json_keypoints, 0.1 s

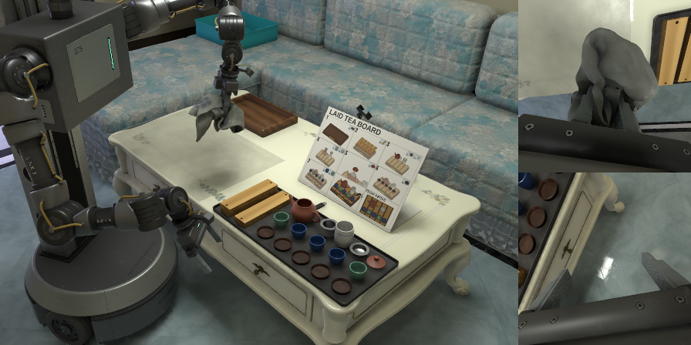R 559 -188 547, 47 14 -87, 13 -99 -9, 110. L 380 340 735, -16 -8 -98, 62 -79 -3, 27. Base. Camera 1032 -1146 1505, -28 79 -54, 94 33 0
{"right": {"points": [502.3, -205.5, 651.7, 550.7, -124.1, 553.4, 567.5, -252.4, 541.3]}, "left": {"points": [398.8, 349.6, 853.0, 394.2, 321.7, 734.1, 365.5, 358.3, 735.8]}, "base": [0.0, 0.0, 0.000]}

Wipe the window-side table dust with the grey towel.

{"right": {"points": [502.2, -205.5, 651.6, 550.5, -124.0, 553.3, 567.5, -252.4, 541.2]}, "left": {"points": [380.8, 306.3, 851.4, 361.0, 277.2, 735.1, 337.6, 307.3, 737.8]}}
